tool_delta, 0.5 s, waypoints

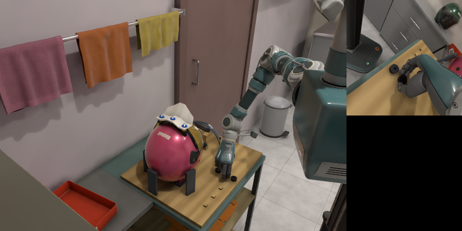R 240 841 954, 0 100 0, -32 0 -95, 23, tips 15 29 123, 23 67 125, 6 67 124, -10 41 63, -21 39 57. Base. Camera 1639, 0 50 87, 100 0 0

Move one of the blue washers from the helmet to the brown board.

R500500466500500500509t500494502i500503500m501503500r500499502l500500502 B500500500
